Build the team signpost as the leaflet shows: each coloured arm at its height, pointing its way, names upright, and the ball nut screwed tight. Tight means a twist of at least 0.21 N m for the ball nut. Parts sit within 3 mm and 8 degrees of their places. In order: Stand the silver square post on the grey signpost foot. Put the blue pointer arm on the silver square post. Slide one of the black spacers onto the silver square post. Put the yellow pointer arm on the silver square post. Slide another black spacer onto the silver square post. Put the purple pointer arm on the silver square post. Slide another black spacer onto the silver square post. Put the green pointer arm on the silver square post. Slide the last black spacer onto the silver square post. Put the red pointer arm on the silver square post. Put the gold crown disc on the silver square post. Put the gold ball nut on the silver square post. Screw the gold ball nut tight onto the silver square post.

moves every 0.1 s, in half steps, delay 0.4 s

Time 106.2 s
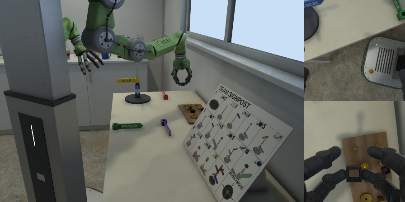C520 R543592587514595528599486497033t519475647i518525647m482516646r482481647e479539516 L421573577550586488473503404126t518574647i518426647m482426647r482574647e362552521

R409434555e486484531
R406436553502496504500e485488533
R404440552503496507500e483484532
R401448548504496509500e483480532
R398452546506496510500e481484533
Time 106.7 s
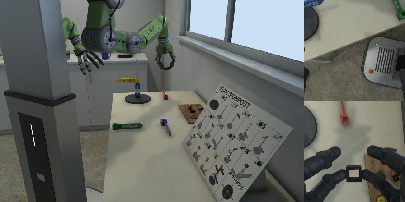C520 R520574604515595528599485499033t519475647i518525647m482516646r482481647e474533522 L421573577550586488473503404126t518574647i518426647m482426647r482574647e362552521

R399462545506496510500e480488530
R408476541507496511500e481490524
R425490532506496513500e486494515
R451504520507496511500e492504505
R476510509507498509500e498512499 Le500498500
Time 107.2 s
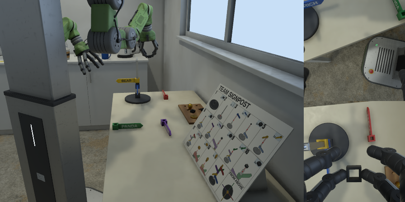C520 R494559618509595531599490502033t519475647i518525647m482516646r482481647e468529530 L421573577550586488473503404126t518574647i518426647m482426647r482574647e362552521

R492510502
R498506499502500504500
hold
hold
hold
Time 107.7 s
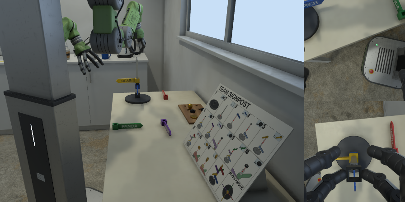C520 R477557626500593536600499504033t519475647i518525647m482516646r482481647e465529533 L421573577550586488473503404126t518574647i518426647m482426647r482574647e362552521

hold
hold
R502498497
hold
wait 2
R501506498500498500500
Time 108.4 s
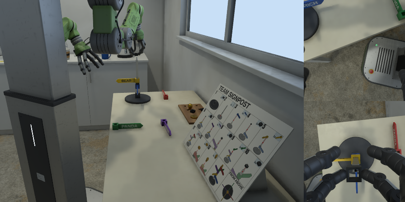C520 R477558626498593537600500504033t519475647i518525647m482516646r482481647e465529533 L421573577550586488473503404126t518574647i518426647m482426647r482574647e362552521

R501514498499496502500
R501518498
R501520498
R501520498
R499518497
R499516497
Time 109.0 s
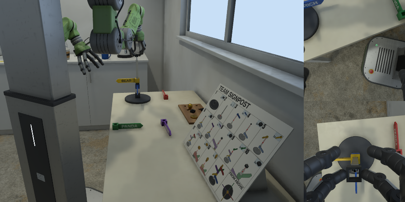C520 R477561626497593536600501506033t519475647i518525647m482516646r482481647e465530533 L421573577550586488473503404126t518574647i518426647m482426647r482574647e362552521

R499516497
R498522499502500501500
R498528499504500500500
R500538496512500500500
R501544494522500502500
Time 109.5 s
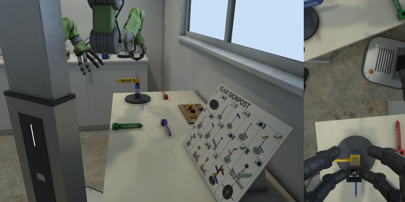C520 R478566626497593536600501506033t519475647i518525647m482516646r482481647e465532532 L421573577550586488473503404126t518574647i518426647m482426647r482574647e362552521

R501544491530500501500
R501536491534500502500
R501534491536500503500
R501534491537500504500
R500536493538500502500
